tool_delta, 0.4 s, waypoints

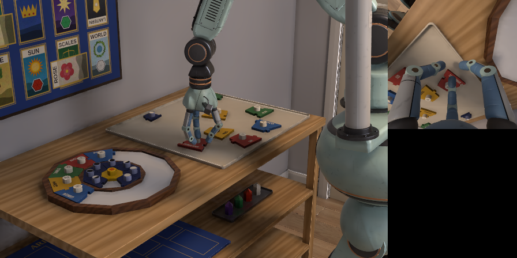R 9 641 1524, -1 100 0, -96 -1 29, 32, tips 0 -24 146, 20 11 146, -21 12 147. Base. Camera 707, 0 37 93, 100 1 0

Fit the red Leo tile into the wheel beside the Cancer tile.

R369418506501499497501t500501500i500500500m500500500 B500500500
